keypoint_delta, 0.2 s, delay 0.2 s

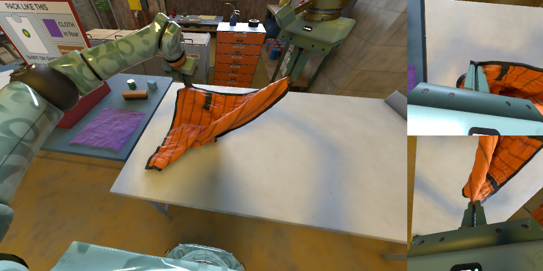R 231 173 353, 7 100 7, -54 -2 84, 4. L -65 292 524, 17 89 43, 93 -1 -37, 4. Base. Head 8 50. Camera 467, 0 77 64, 100 0 0

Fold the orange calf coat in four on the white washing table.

R501483494511497522510498510 L488455472491500505498500500 B500500500
